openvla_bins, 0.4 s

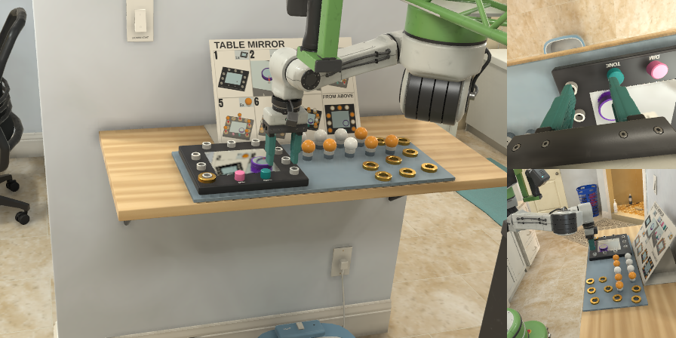R 68 -26 1641, -6 91 41, -96 7 -28, 50. Base. Camera 730, 5 -91 -41

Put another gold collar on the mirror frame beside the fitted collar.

201 131 149 128 128 128 136 128 128 128
